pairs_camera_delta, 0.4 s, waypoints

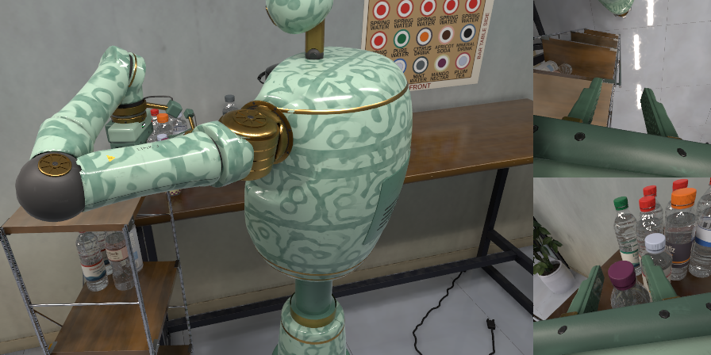R -338 -122 1492, -78 -3 63, 58 -41 71, 50. L -253 -5 893, 3 89 46, -6 46 -88, 50. Base. Camera 1839, -3 -88 -47

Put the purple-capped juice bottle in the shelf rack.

R: position x=-5 y=-1 z=+4 rotation rx=-0.1 ry=-0.1 rz=-0.1 | L: position x=+1 y=+0 z=+0 rotation rx=+0.0 ry=+0.0 rz=-0.1 | base forward=+0 left=+0 turn_left=-0.1
